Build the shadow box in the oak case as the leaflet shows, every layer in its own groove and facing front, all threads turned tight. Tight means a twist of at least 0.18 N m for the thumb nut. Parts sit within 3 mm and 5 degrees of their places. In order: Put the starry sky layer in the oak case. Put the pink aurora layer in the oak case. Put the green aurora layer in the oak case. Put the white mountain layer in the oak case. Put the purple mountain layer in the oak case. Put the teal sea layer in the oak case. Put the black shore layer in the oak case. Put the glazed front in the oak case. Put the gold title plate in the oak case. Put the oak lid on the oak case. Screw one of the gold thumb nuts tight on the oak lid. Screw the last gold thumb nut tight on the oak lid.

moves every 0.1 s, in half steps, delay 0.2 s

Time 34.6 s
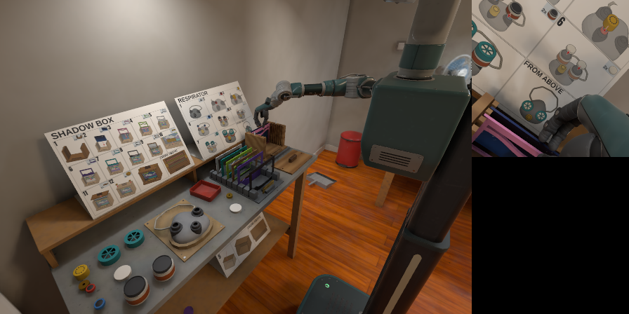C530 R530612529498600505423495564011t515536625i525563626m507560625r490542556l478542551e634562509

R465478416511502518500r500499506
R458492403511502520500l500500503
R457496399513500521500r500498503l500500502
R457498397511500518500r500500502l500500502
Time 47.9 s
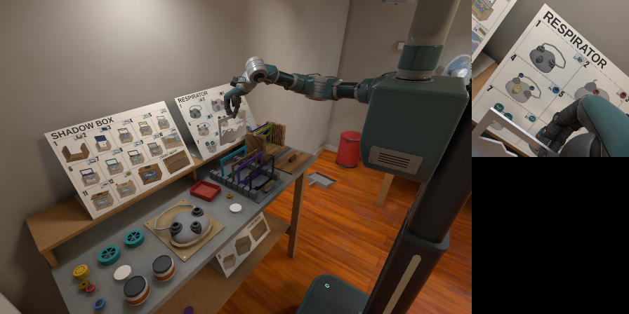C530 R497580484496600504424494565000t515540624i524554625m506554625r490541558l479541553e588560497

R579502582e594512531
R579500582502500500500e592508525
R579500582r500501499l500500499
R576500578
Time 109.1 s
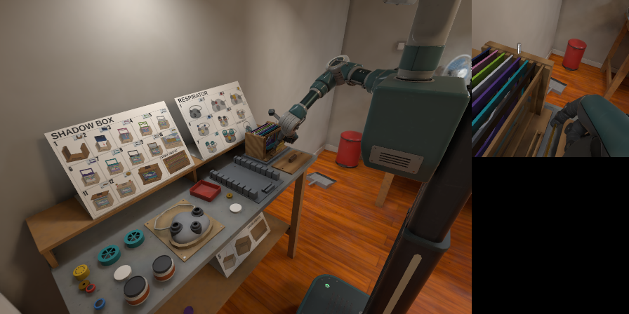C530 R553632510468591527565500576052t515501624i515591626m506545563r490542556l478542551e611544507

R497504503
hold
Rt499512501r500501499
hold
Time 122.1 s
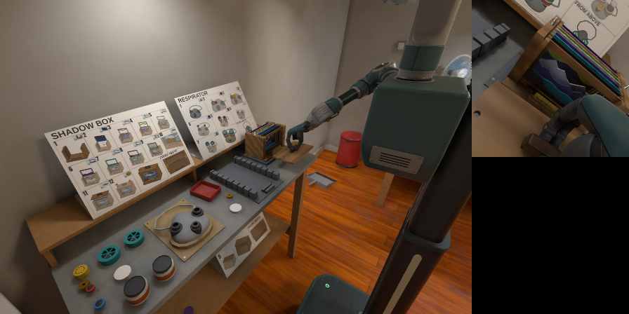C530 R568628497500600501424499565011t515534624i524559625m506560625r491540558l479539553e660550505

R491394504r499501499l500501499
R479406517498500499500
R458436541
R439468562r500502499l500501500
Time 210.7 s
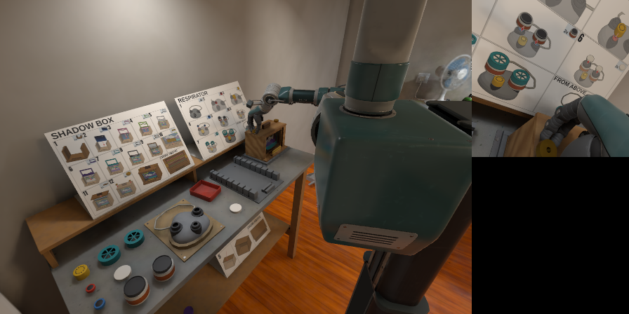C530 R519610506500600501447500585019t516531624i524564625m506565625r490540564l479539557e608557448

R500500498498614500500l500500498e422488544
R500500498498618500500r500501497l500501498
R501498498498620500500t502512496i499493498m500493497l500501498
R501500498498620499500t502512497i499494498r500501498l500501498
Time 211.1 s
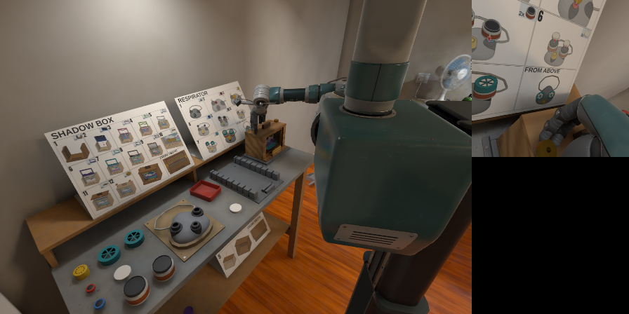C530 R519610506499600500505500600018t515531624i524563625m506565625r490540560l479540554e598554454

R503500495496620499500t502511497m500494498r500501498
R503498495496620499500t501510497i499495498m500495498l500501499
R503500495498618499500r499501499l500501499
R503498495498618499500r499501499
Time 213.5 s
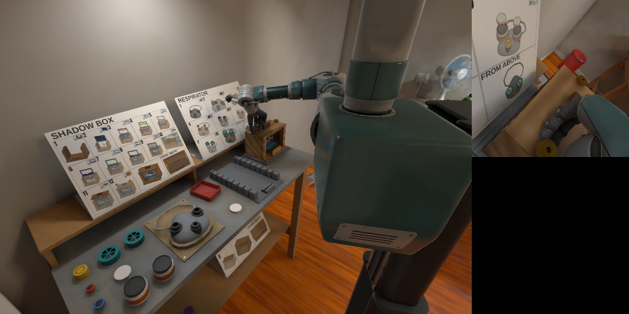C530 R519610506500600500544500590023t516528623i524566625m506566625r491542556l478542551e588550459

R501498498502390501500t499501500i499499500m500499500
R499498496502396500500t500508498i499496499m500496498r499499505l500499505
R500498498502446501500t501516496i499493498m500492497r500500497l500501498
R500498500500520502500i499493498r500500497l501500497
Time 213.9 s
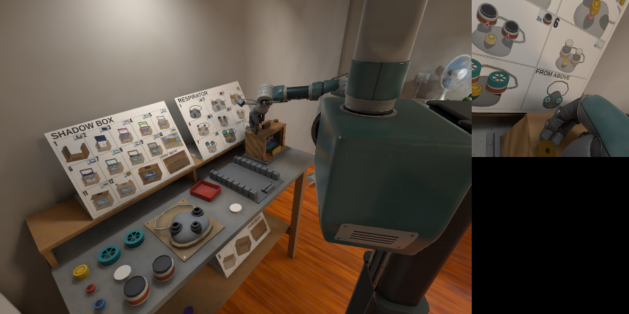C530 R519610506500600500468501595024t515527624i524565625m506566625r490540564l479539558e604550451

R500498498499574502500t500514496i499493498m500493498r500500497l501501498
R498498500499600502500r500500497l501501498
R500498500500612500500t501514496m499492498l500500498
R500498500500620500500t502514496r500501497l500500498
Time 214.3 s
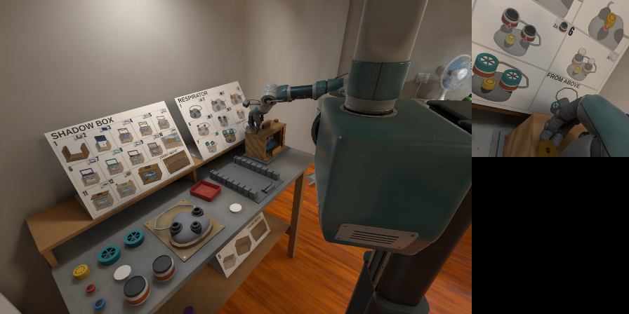C530 R519610506500600500467500594018t515530623i523563625m506564624r490540562l479540556e605549451

R502500500498620500500r500501497l500500498
R501500498498620500500
R501500498498620499500r500501498l500501498
R503500497498620499500
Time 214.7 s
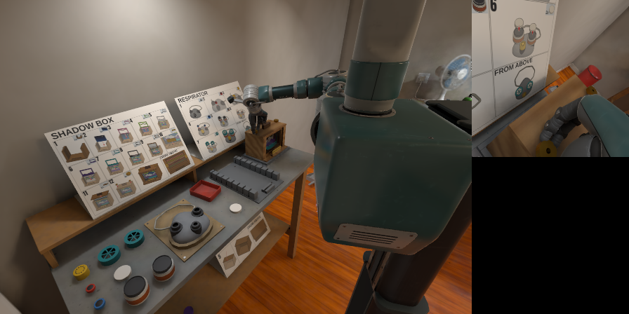C530 R519610506499600500545500590018t515530624i523562625m506564625r490541558l479540553e588548458

R503500495498618499500
R503500495498612499500
R503500495496604501500t501514496m500494497r500501500
R503500495498604500500t500507498i500497499m500497499
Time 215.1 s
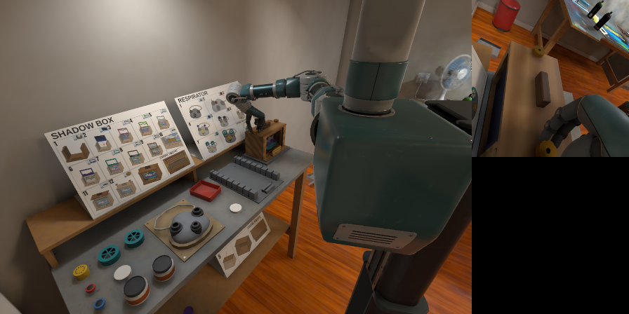C530 R520610507499600501596500527018t515530624i523562625m506563625r490542556l478541551e569549463

R503500495498610500500t499500500i500501500m500500501r500499500
R501496496500558500500t500499500m500502501r500499500
R501496496500470502500i499501500
R503498495502406501500
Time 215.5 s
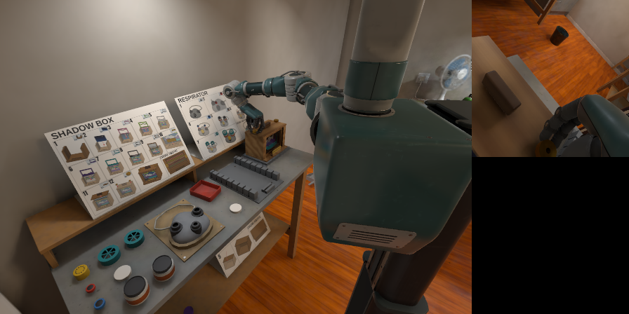C530 R520610507500600500589500454020t515529624i524563625m506564625r490542556l478541551e556548463

R501498496502384500500
R501498496501382498500i500499500
R500498498502382500500
R500498498502382500500
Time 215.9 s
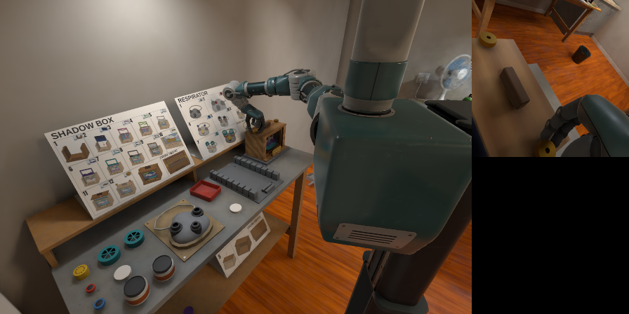C530 R520610507499600500600501496022t515527624i523565625m506565625r490542556l478541551e563547463

R501498496502382500500
R501500496502382500500
R501500496502382500500
R501498496502382500500e602546455
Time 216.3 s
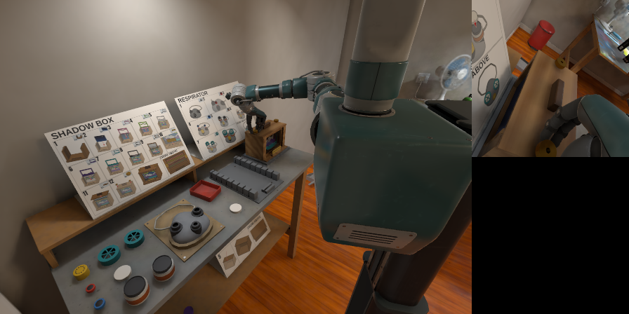C530 R520610506500600500570500571022t515528624i523565625m506565625r490542556l478541551e580549461

R503498497500382500500t500499500i501500500m501500500r500500502l500499502e593562451
R499500496500384502500i500501500r500499510l501498508
R501502498502390501500t500506499i500497500m500496499r500499508l501498507e563500462
R501498498500426502500t501513497i499494498m500493497r499500502l500500502
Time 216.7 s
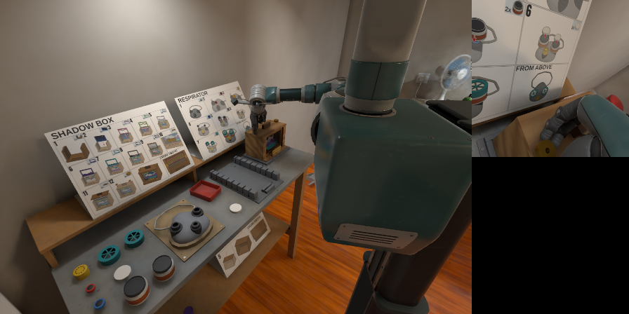C530 R519610506501600500496500600022t515528624i524565625m506565625r490541557l478541552e600556453

R501498498500502502500t501516496i499492498m500492497r500500497l501500497e500498500
R500500498499570502500r500500497e468506520
R498498499499604502500i499492498m499492497r500500497l501501498
R498498500498616500500r500500497l500500498
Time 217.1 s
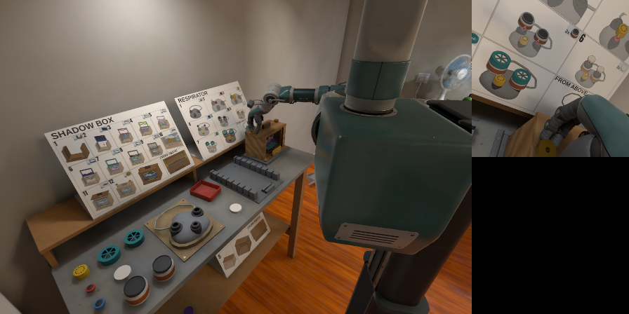C530 R520610506500600500451500587019t516530623i524564625m506564625r490541562l479539556e607556448

R500500500498620500500l500500498
R500500498498622500500m500492497r500501497l500500498
R501500498498620499500
R501498498498620499500
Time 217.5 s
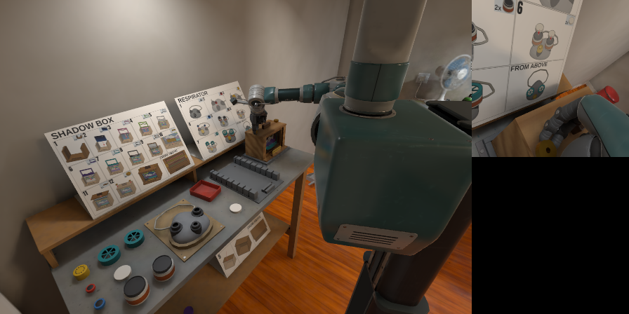C530 R519610506499600500525500597018t515530624i524563625m506564625r490540559l479539553e594553456

R501498498498620499500t502513496i499494498m500493497r499501499l500501499
R501498498498622499500m500493498
R503498497498622499500t502512497m500494498r500501499l500501499
R503498495498622500500t501509498i499496499m500495499
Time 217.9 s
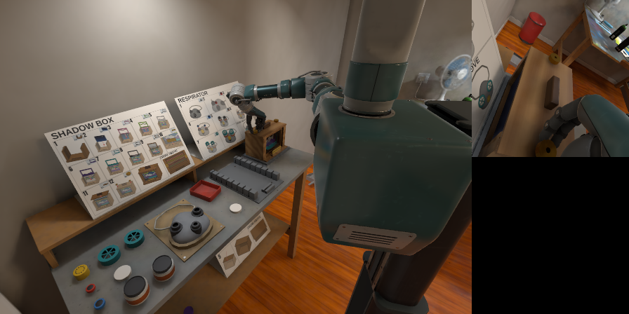C530 R520610507499600500588501547018t515530624i524563625m506564625r490542557l479540552e574549462

R503498495498620500500t500503499i500499499m500498499
R503498495498604500500t500499500i500501500m500501500r500499500l500499501
R501498496500526500500i500501500
R501498496500440500500t500499500i500501500m500501500
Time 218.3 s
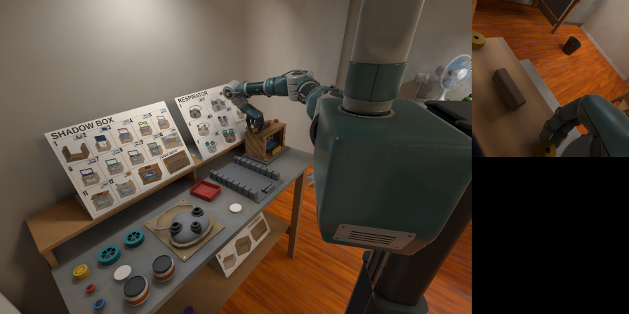C530 R520610507500600500594501465019t515529624i524563625m506564625r490542556l478541551e558548463

R503498495500390500500
R501498496502382500500
R499498496502382500500t500501500e571502495
R500498498502382500500
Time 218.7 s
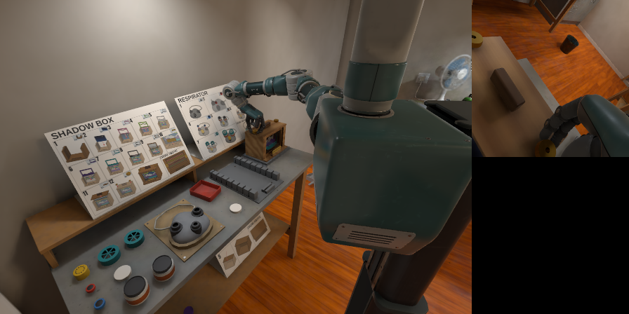C530 R520610507500600500599500483023t515527624i524565625m506565625r490541556l478540552e561547463

R501498498502382500500e590518482
R501500496502382500500
R501500496502382500500e601538467
R501498496502382500500
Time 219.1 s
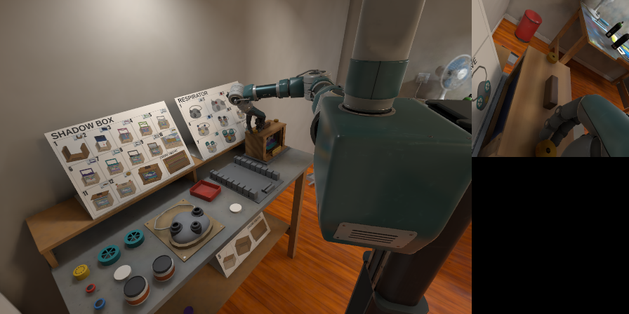C530 R520610507500600500578500562022t515528624i524565625m506566625r490541556l478540552e577549462

R501500496500384500500e600540453
R503498497502390500500
R501498498502428501500
hold
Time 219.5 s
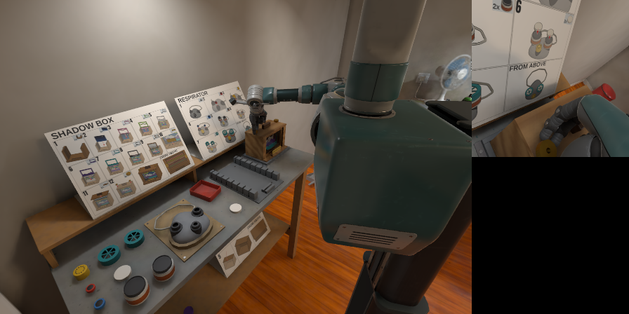C530 R519610506501600500507500600022t515528624i524565625m506566625r490541556l478540552e597556454

R500500498
hold
hold
hold
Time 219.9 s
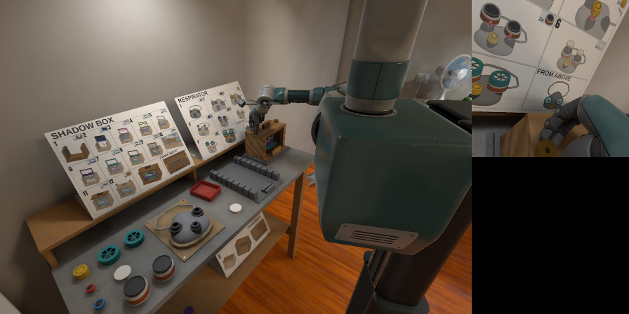C530 R519610506500600501475499597022t515528624i524565625m506566625r490541556l478540552e604557450

hold
R501500498
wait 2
R501500498500458500500i499502501r500499510l501499508
R501500496500420500500t501507499i499499500m500497499r500499509l501499507e533474482
R503498497500456500500t501512497i499495499m500494498r500500503l501500502e520486489
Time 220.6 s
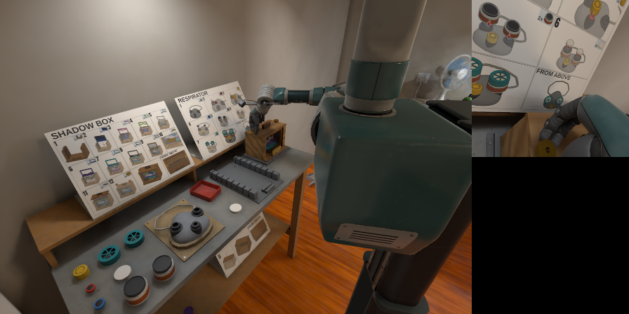C530 R519610506500600500474500597022t515528624i524565625m506566625r490541557l478540552e604557450

R501496498500532500500t501516495i499492498m500492497r500500497e484504510
R498498499500588500500m500492497r500500497e455508527
R498498499500610500500i498491498m500491497r500500497l501501498
R498496500500618500500t501514496r500500497l501501498e416484545
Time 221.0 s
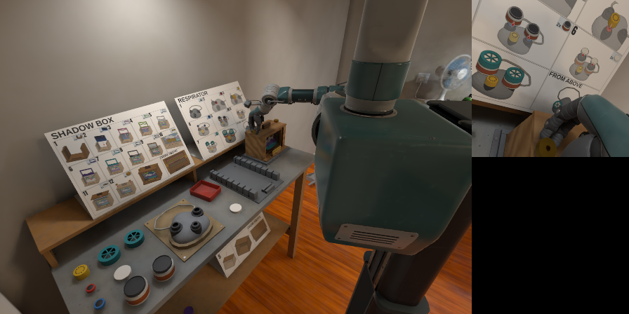C530 R520611506500600499464501593018t515531624i524565625m506565625r490540562l479539556e607556449

R500498500500620500500l500500498
R500498500500620500500r500501497l500500498
R501498498500618498500t502515496i499494498m500494498l500500498
R501498498498618499500t502513496i499495498m500495498l500501498
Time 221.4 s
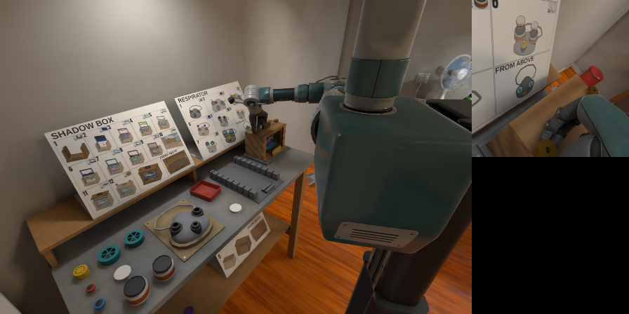C530 R520610506499600500543500590018t515530624i523563625m506563625r490540559l479540554e592554457

R501498498498620499500i499496498r499501499
R503498497498620500500t502512497r499501499l500501499
R503498497498620500500t502513497l500501499
R503496497498618500500t501507498i500497499m500497499
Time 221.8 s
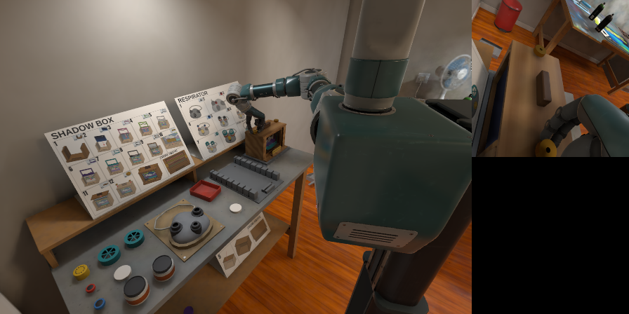C530 R520610506500600501596500529019t515530624i523564625m507564625r490542557l479541552e571547463

R503496497498618500500t500501500i500499500m500499500l500499500
R503496497498578500500t500499500i500501500m500501500r500500501
R503498497498492500500t501499500i500502500m500501500
R503498495500418502500
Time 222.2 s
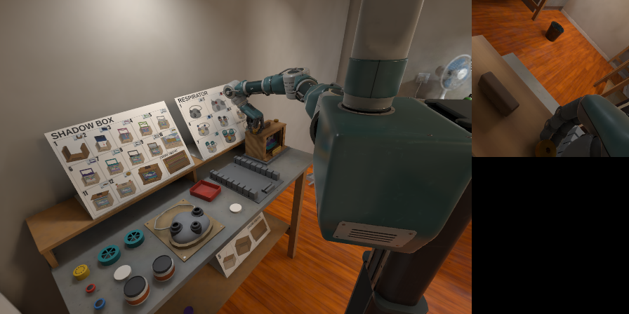C530 R520610507500600501587500450021t513528624i524564625m507565625r490542556l478541551e557546463

R501498494502386501500
R501498494502382500500i500499500
R501500496501382498500
R501500498502382500500e585522488
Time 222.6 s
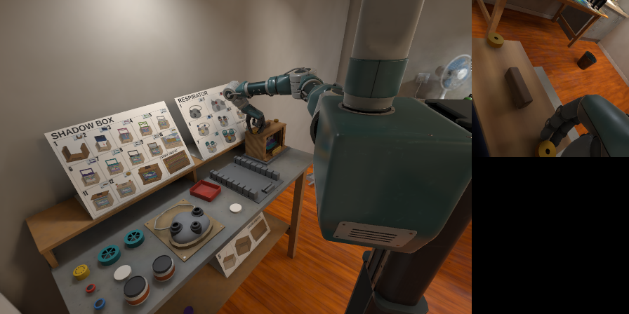C530 R520610507499600500600501502024t515527624i524566625m507565625r490542557l478540551e563546463

R501500498502382500500
R501498498502382500500t499501499e598534472
R501498496502382500500
R501500496500382500500e601538457
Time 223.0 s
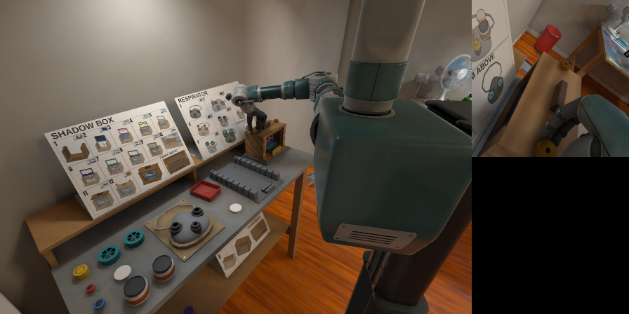C530 R520610506500600500566500576023t515527624i524565625m507565625r490542557l478540551e580550461

R503500497502382500500
R501500498502386501500t501503501i500502501m500497500r500498509l501499508e579526454
R501500496500392502500t501499501m500499500e565500462
R501498498500414502500t501504499i500498499m500497498r500499506e538474478
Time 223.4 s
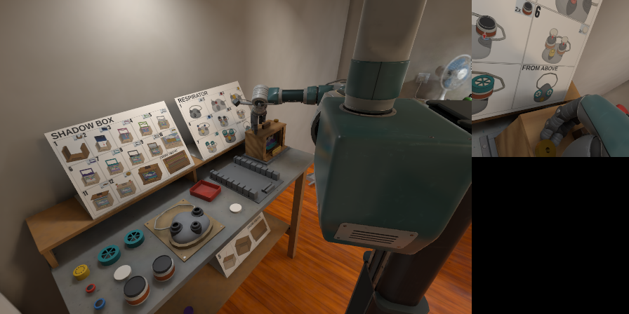C530 R520610506501600500488500599023t514528624i524565625m507565625r490542558l478540552e599556453

R500498498500484502500t501510497i499494498m500494497r500501498l500501499e507492496
R498498499500558502500t501514496i499492498m499492497r500500497e477512514
R495498497499602502500r500500497l501500497
R498498499499616502500t503513496i499492498m500492497r500500497l501501498
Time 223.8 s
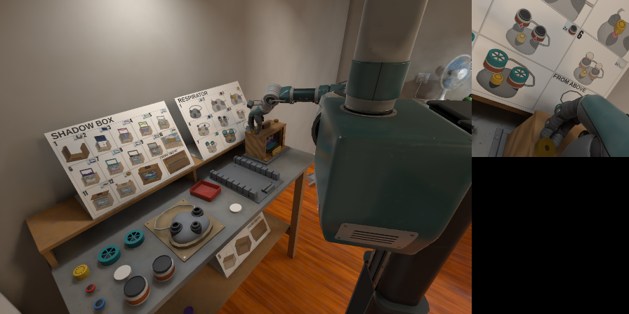C530 R520611506500600500454500589019t514531623i524566625m507564625r490540564l479540558e608555448

R498498500498620500500t504514496i499492498l501501498e405478550
R498498500500622500500r500500497l500500498
R498498500500622500500r500501497l500500498
R500498500500620498500
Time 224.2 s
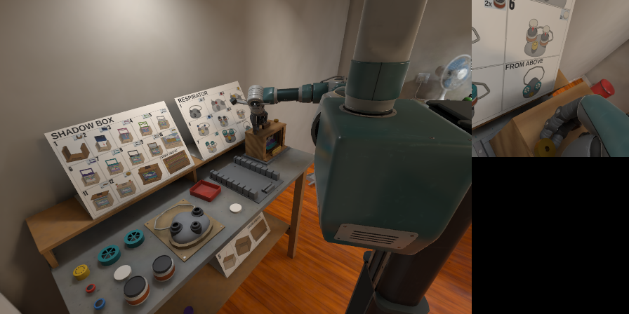C530 R520610506499600500531501595018t514531624i524564625m506563624r490540561l479541555e595553456

R500498500498620499500m499493498r500501498l500501498
R500498500498622500500e399476516
R502498500498622500500
R504498499498622499500t504512497i499494499m500495499r500501499
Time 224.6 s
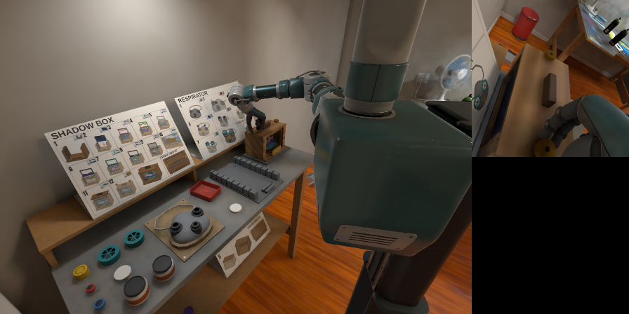C530 R520610506499600500591501542018t514530624i524564625m506563625r490541558l478541552e575549462

R504498499498622499500t502505499i499498499m500498499
R506498499500616500500t500499500i500501500m500501500r500500501
R506498499500546500500m500501500r500499501
R503498497502458500500t500499500i500501500m500501500
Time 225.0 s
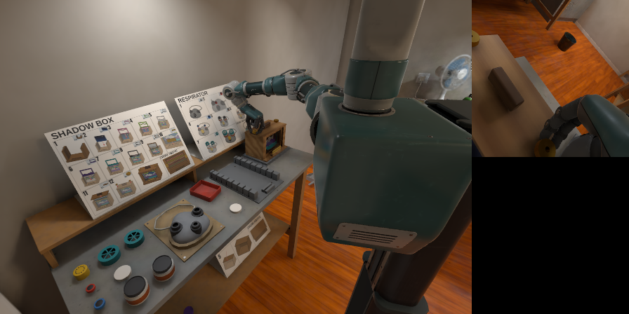C530 R520610507500600500592500461019t514530624i524565625m506563625r490542557l478541552e558547463

R501496496502400500500
R501496494502384500500
R501498496501382498500
R501498496502384500500t500502499
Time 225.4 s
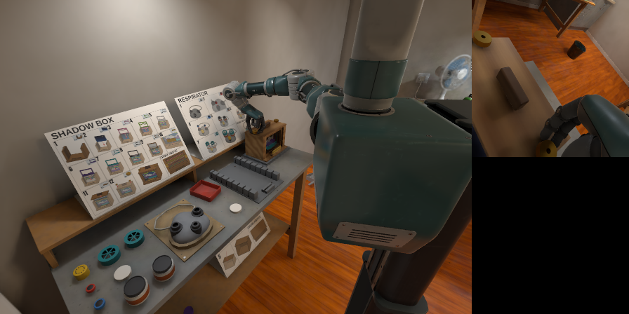C530 R520610507499600500600501490023t514527624i524566625m505565625r490541558l478541552e560547463

R501498496502384500500e587516485
R503498495502382500500
R501498498502382500500
R501498498502382500500t500501500
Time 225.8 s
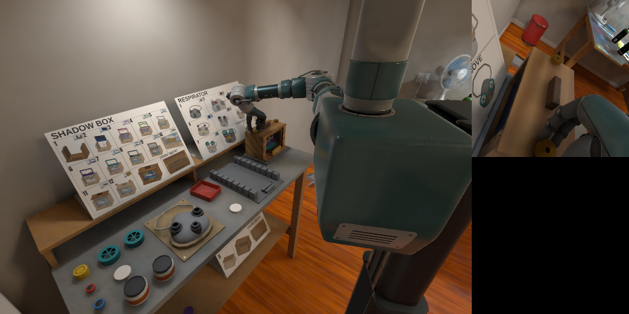C530 R520610506500600500575500567022t514528623i524566625m505565625r490541558l478541552e577549462

R501500498502382500500
R501498498502386500500e589554452
R501496498502420501500t500501500
R497500497500458502500
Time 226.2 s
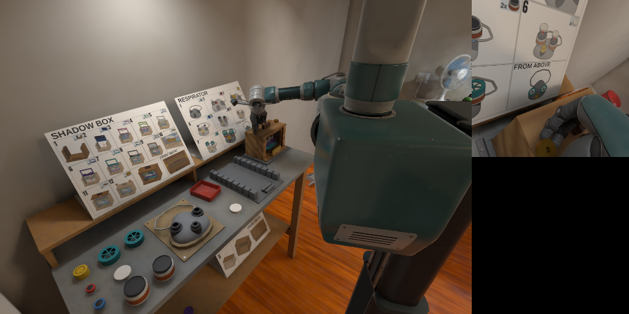C530 R520611506501600500501500600022t514528623i524566625m505565625r490541558l478541552e596550455

hold
R500500498i500499500
R501500498500498502500t501498501m501501500r500499507l501498507
R501500498500468500500t501500500i499500500m501500500r500499508l501498508
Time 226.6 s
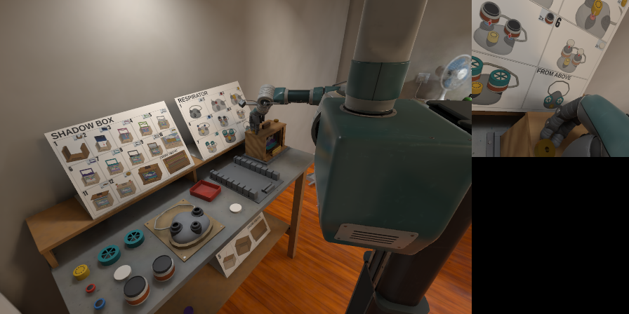C530 R520610506500600500475500597022t514529624i524566625m506565625r490541558l478541552e604557450

R499500496500430500500t502506499i499498500m500497499r500500505l500499505e525478486
R500498498500448500500t502512497i499495499m500493498r500501498l500500498
R501498498500518502500t502515496i500493498m500492497r500500497l500500497e495502503
R498500499498578500500t500513496r500500497
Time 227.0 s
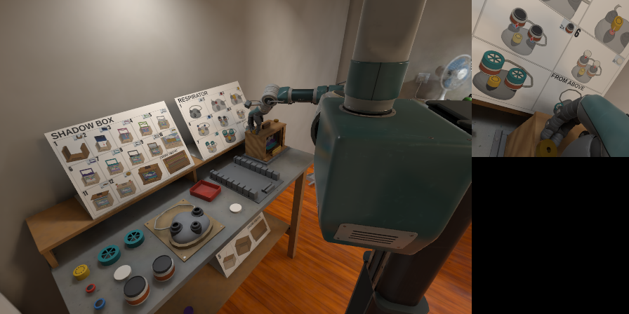C530 R520611506500600500448500585020t515530624i523565625m506565625r490540565l479539559e607556449

R498498499498608500500t499509498i499495499m500494498r500500497l501501498e435500538
R498498499500616500500t500511497i499495499m500493498l501501498
R500498500500620500500t501513496i499494498m499492497r500500497l500501498
R501498498500620498500t502515496l500500498
